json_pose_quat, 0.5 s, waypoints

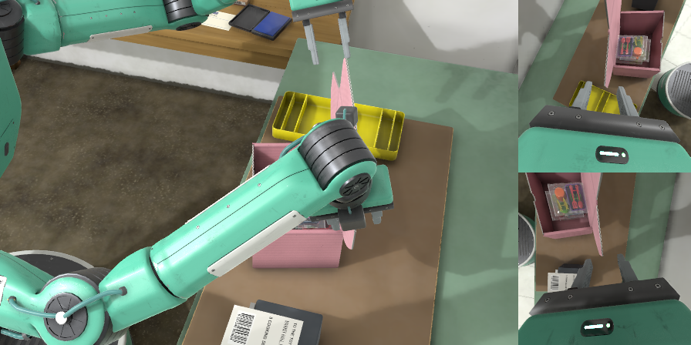R 793 -79 274, 17 35 -92, 95 19 25, 48. L 714 318 258, 31 -51 -80, -95 -18 -25, 48. Base. Camera 765 -696 1022, -12 67 -74, 98 19 1
{"right": {"position": [0.793, -0.079, 0.274], "rotation": [0.041, -0.606, -0.771, -0.193], "gripper": 0.048}, "left": {"position": [0.714, 0.318, 0.258], "rotation": [0.092, 0.708, -0.632, 0.300], "gripper": 0.048}, "base": [0.000, 0.000, 0.000]}

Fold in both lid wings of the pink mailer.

{"right": {"position": [0.798, -0.061, 0.210], "rotation": [0.122, -0.625, -0.765, -0.100], "gripper": 0.030}, "left": {"position": [0.726, 0.285, 0.205], "rotation": [0.188, 0.737, -0.609, 0.225], "gripper": 0.030}}
